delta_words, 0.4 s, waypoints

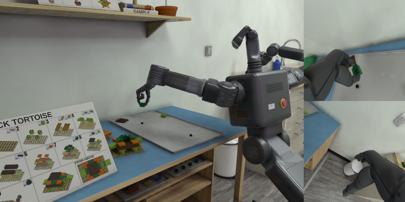R 677 251 1692, 0 100 0, -58 0 81, 96, tips 15 -12 123, 21 106 124, 4 106 125, -13 107 122, -28 104 102. L -56 395 1607, 0 100 1, 95 0 -32, 13, tips 15 -28 124, 14 -69 125, 6 -45 63, -10 -42 57, -22 -41 51. Base. Camera 1254, 0 23 97, 100 0 0

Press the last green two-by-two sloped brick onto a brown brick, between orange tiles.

R right 0 L left 11 down 1 near 108 tipnear 1 ccw 10 close 13t502477492i504525492m500500500r500500500l500499499 B500500500
